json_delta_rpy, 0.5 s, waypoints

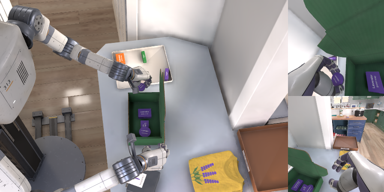R 636 -17 1140, -19 59 -79, 95 31 -1, 26, tips 15 26 124, 23 67 125, 6 67 125, -10 40 67, -22 39 60. L 490 319 977, 0 0 -100, -66 -75 0, 32, tips 15 -21 124, 24 -67 125, 7 -69 125, -10 -43 56, -22 -42 51. Base. Camera 717 -521 2443, -12 47 -87, 96 28 2

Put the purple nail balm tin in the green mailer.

{"right": {"position": {"x": 0.0, "y": 0.0, "z": 0.1}, "grip": 0.26, "thumb": {"thumb_x": 0.0, "thumb_y": 0.2, "thumb_z": 0.0}, "index": {"index_x": -0.2, "index_y": 0.4, "index_z": 0.5}, "middle": {"middle_x": 0.0, "middle_y": 0.2, "middle_z": 0.1}, "ring": {"ring_x": -0.1, "ring_y": 0.2, "ring_z": -0.5}, "little": {"little_x": 0.2, "little_y": 0.1, "little_z": 0.0}}, "left": {"position": {"x": 50.6, "y": -119.2, "z": -4.2}, "rotation": {"roll": 0.0, "pitch": 0.2, "yaw": -28.6}, "grip": 0.18, "thumb": {"thumb_x": 0.6, "thumb_y": -13.2, "thumb_z": -2.9}, "index": {"index_x": -0.6, "index_y": 5.3, "index_z": -1.6}, "middle": {"middle_x": -0.2, "middle_y": 6.4, "middle_z": -2.1}, "ring": {"ring_x": -0.1, "ring_y": -0.3, "ring_z": -0.2}, "little": {"little_x": 0.7, "little_y": 0.8, "little_z": 0.9}}, "base": {"forward": 0.0, "left": -0.1, "turn_left": 0.0}}
